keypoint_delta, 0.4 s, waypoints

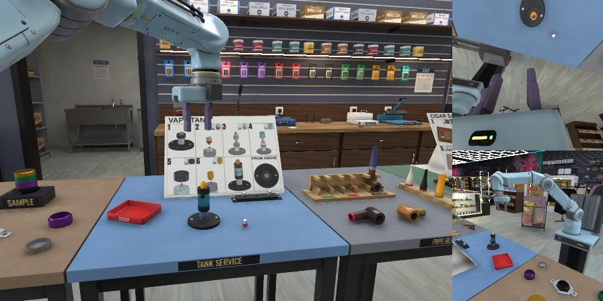R -47 72 640, -1 100 0, 79 1 61, 44. Camera 348, 0 20 98, 100 -1 0

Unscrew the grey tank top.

R510570539487500551513500453
